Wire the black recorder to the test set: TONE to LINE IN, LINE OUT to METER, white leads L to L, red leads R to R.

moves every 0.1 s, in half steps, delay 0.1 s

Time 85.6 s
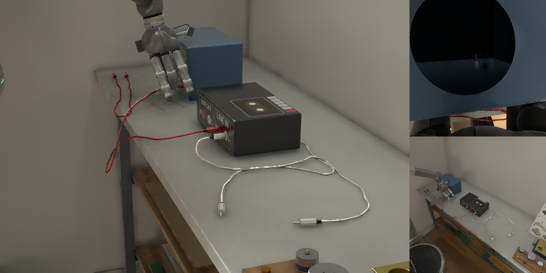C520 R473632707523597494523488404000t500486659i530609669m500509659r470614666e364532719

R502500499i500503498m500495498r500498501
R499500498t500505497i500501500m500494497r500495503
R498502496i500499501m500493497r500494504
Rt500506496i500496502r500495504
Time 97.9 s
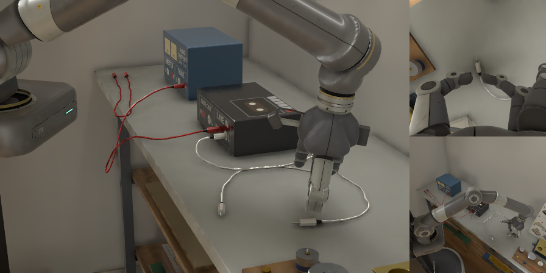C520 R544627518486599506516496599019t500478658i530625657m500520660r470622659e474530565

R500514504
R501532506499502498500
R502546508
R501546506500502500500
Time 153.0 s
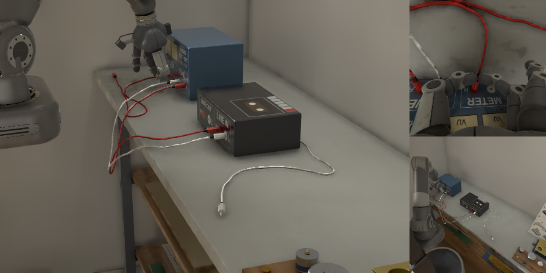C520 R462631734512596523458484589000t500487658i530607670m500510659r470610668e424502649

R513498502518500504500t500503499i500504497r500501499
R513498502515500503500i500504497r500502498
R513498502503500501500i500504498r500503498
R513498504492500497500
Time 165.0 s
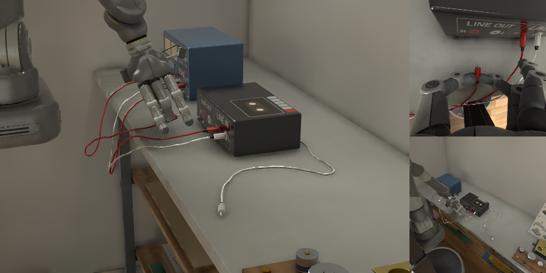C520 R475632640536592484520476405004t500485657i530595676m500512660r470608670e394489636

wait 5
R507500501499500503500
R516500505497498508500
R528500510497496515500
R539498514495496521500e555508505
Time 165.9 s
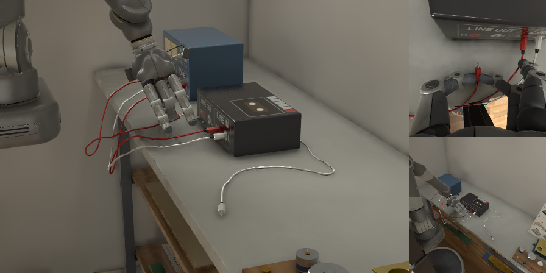C520 R478632641530594483523475406004t500485657i530595676m500512660r470608670e399489635

R540498515496496518500e548514513
R532500515498496513500e536512513
R527500508499498507500
R522500507
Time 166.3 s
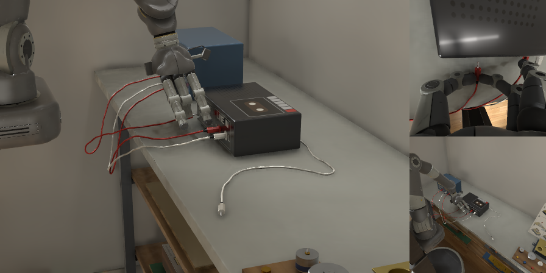C520 R486632644521596481528476407004t500485657i530595676m500512660r470608670e408492639

R513500504
R511498503
R511496503501502497500
R513496504501504497500
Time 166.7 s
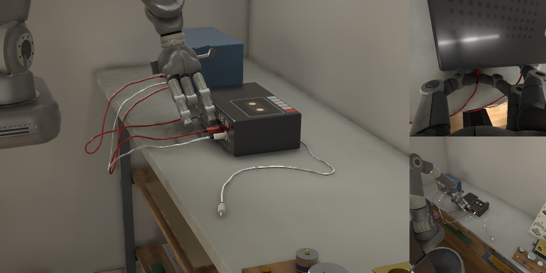C520 R488632644521596481525476406004t500485657i530594677m500512660r470608670e409492640

R513494504501504497500
R513494504501504497500
R511494503501504497500
R511494503501502497500
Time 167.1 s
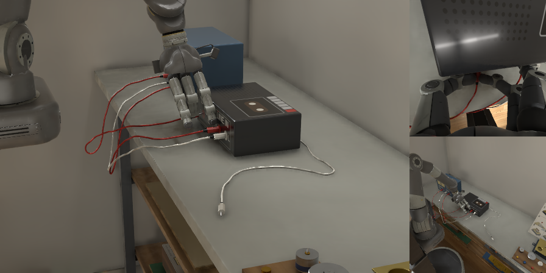C520 R489631645521596481520476405004t500485657i530593677m500512660r470608670e409493641

R508496503
R507498501499498498500
R505498502
hold
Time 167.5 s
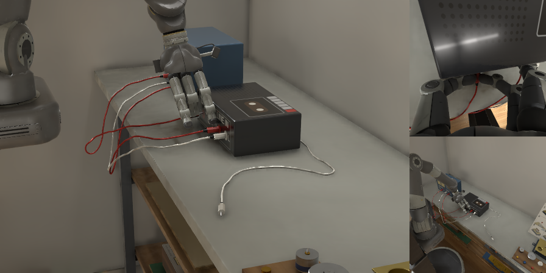C520 R489631645521596480519476405004t500485657i530593677m500512660r470608670e409493641

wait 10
R503498501t500509495m500486493
R502498499t500504498i500501500m500494497
Rt500499500i500499500m500500499
R502498499t500498500i500499500m500502500
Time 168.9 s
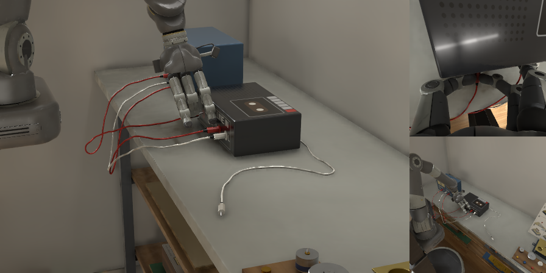C520 R489631645521596480519476405005t500484658i530593677m500513660r470608670e409493641

Rt500497500i500500499m500503500
Rt500496500i500501500m500504500
R498498501t500497500
R495500498499498498500
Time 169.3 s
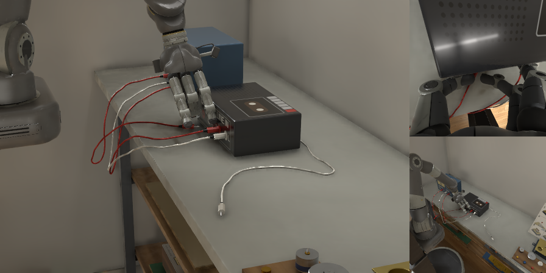C520 R489631645521596481519476405012t500481658i530593677m500516660r470608670e408493640

R490502494500496496500
R486504494501496493500t500505500i500531480m500496500r500517486
R486504494501498493500t500506500m500495500
R491504496502498495500
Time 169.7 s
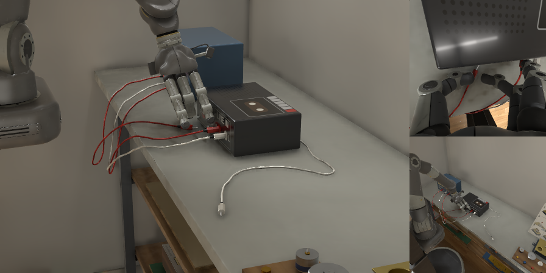C520 R486631644526595481520476405007t500483658i530616664m500514660r470619662e405492640

Rt500504500m500495500r500506495
Rt500504500m500495500
Rm500495500
Rt500504500
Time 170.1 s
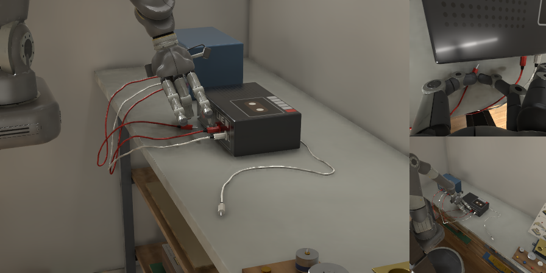C520 R486632643527595482520476405000t500488658i530624657m500509660r470625657e405491639

Rt500500499m500498499
Rt500501499i500498502m500496498r500497502
Rt500501499i500496504r500495504
Rt500502499i500494505r500494505
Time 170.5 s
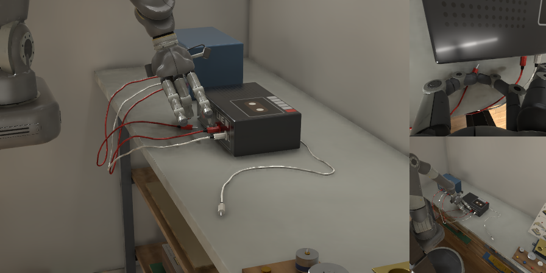C520 R486632643527595482520476405000t500488658i530623659m500508660r470622659e405491639

Ri500495504r500492506
Ri500496503r500492506
Ri500496503r500493505
Ri500495503r500495503
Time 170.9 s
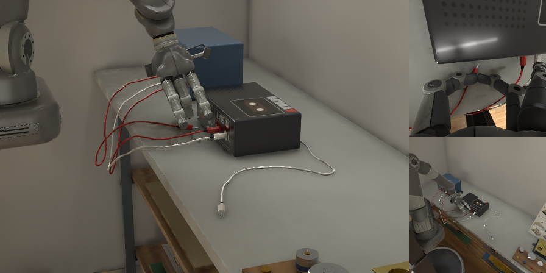C520 R486632643527595482520476405000t500488658i530617664m500508660r470614666e405491639

Ri500495503r500497502
Ri500496503
Ri500498502
hold
R500498500
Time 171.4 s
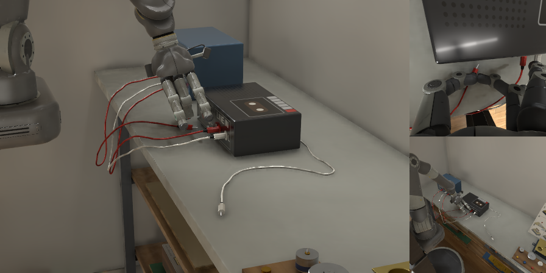C520 R486632643527595482520476405000t500488658i530611668m500508660r470611667e405491639

R497494499t500501499m500498498
R495484498500498500500i500500499
R492476497498494501500i500501499m500498499
R489464497499484503500t500498500i500504497m500502500r500503498
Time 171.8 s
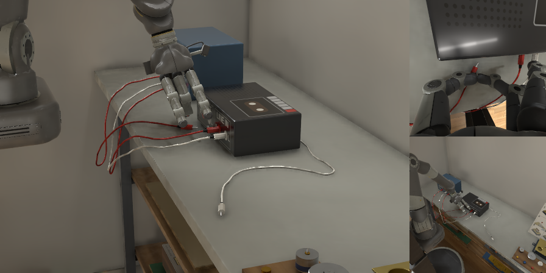C520 R485629643527595482523476406000t500488657i530611668m500508660r470611667e403490636

R487454498498468505500t500493500i500510493m500508500r500510493
R491452500497446511500t500490500i500512490m500512500r500512491
R496458502495430512500t500491500i500510492m500511500r500511491
R500470504495428512500r500506495
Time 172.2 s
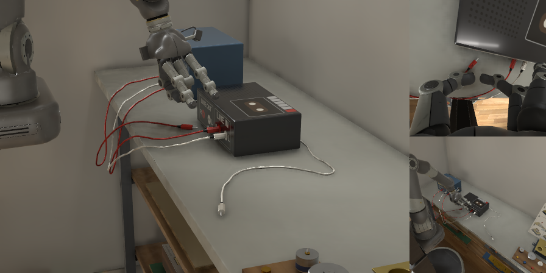C520 R483619643527596491558476422015t500480657i530622659m500518660r470622659e401483619

R500480504497430511500
R502486504496432509500m500501500
R501488502495432507500
R501490502495432507500
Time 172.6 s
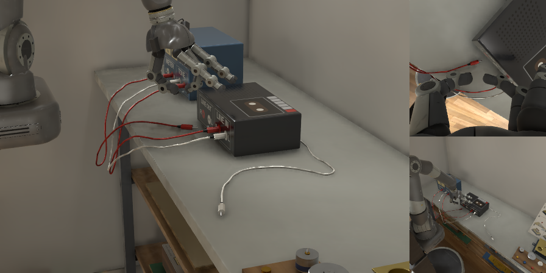C520 R483615645522598501593480470020t500477657i530625657m500521660r470625657e402482610

R500494500495430507500
R498496501494430505500
R498494501494428505500
R498496501493424504500
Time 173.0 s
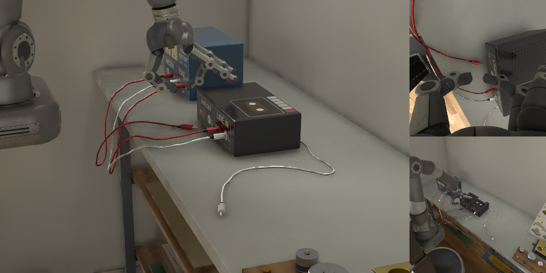C520 R483614645516599506597483517020t500477657i530625657m500521660r470625657e404482608

R498500501490422503500
R498502501490420503500
R498504501492416502500
R500510500491414500500
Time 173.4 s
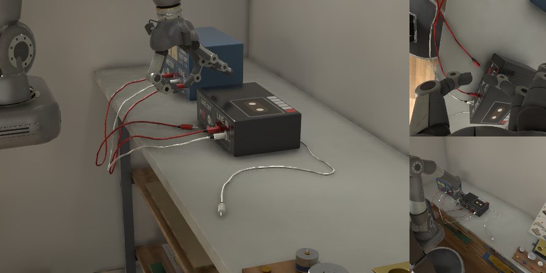C520 R482614645510599508569488572020t500477657i530625657m500521660r470625657e406482609

R499516498488412499500
R502524499487412498500
R504530498489416497500
R504528498491430496500e516508521
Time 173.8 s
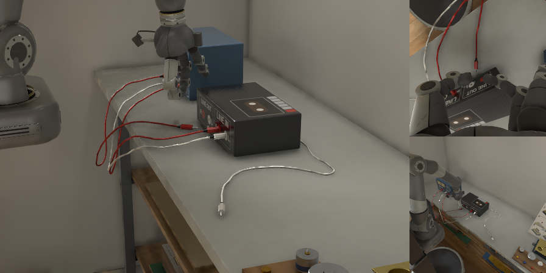C520 R482620645508600504502496600020t500477657i530625657m500521660r470625657e410483613

R501524497493444495500e510506520
R501516497495464496500e507504510
R501508497497482499500
hold
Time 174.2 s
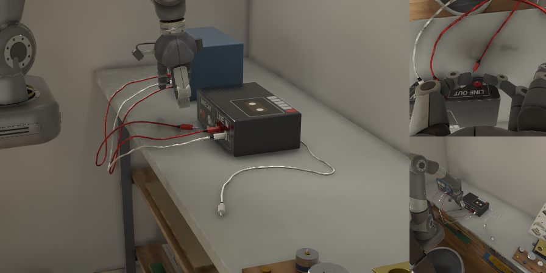C520 R483623644509600503478499598020t500477657i530625657m500521660r470625657e412484616

hold
R500506500
R501514502501502497500
R501530502503502496500
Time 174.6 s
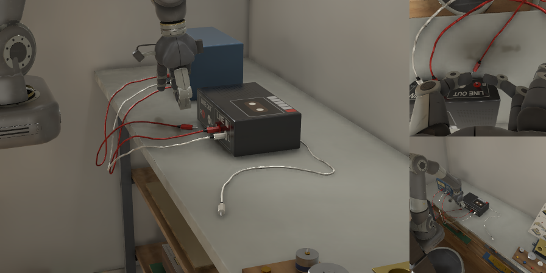C520 R483625644509600503479499598020t500477657i530625657m500521660r470625657e413485617

R502542504504504495500
R504548503503504494500
R502546504502504495500
R501538502503502496500
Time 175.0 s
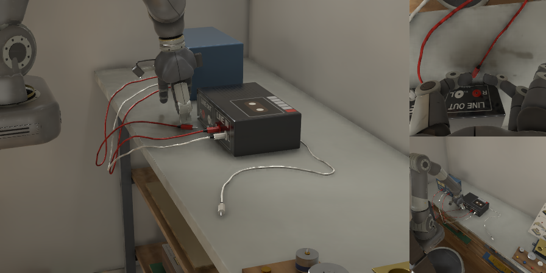C520 R483635645513599505482498598020t500477657i530625657m500521660r470625657e418487622

R500530500t500505500m500496500
R499518498
R498510501t500505500m500495500
Rm500495500
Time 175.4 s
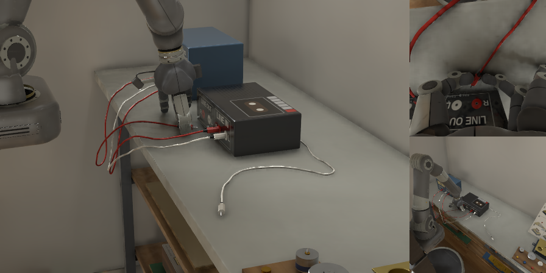C520 R483639645514599506482497598012t500481657i530625657m500517660r470625657e421489624

Rt500502501
Rt500499500m500498499
Rt500502498i500497503m500493496r500497503
Rt500506496i500493506m500488493r500493506
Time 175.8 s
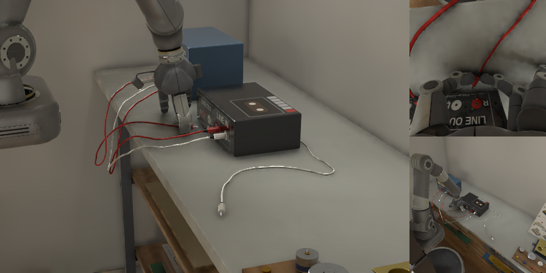C520 R483639645514599506482497598009t500482657i530625657m500514659r470624657e421489624

Rt500507496i500491508m500487493r500492506
Rt500509496i500492507m500488494r500492506
Rr500492506
Rt500509496i500490507m500489495r500492505
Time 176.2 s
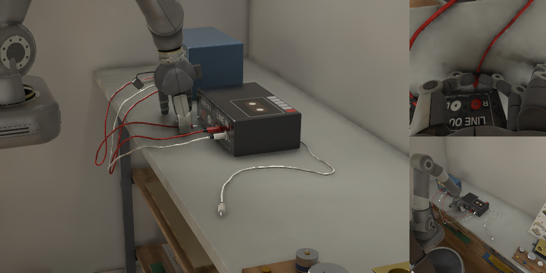C520 R483639646513599506482496598005t500483656i530620661m500512658r470615665e421489623

R501500497t500509496i500489508m500488495r500492505
R501498497t500509496i500489508m500487494r500492505
R500494496t500510496r500492505
R497488495497496499500m500486492r500492505
